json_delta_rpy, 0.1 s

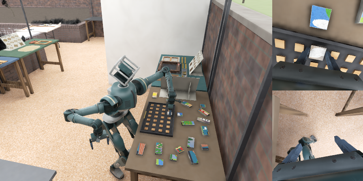R 197 -476 918, -1 1 -100, -50 -87 0, 110. L 386 281 855, 0 0 -100, 43 -90 0, 54. Base. Camera 1043 -1102 1983, -53 68 -50, 79 61 -1

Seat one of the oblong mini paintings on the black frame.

{"left": {"position": {"x": 0.2, "y": 3.6, "z": 17.0}, "rotation": {"roll": 0.0, "pitch": 0.0, "yaw": 2.0}}}
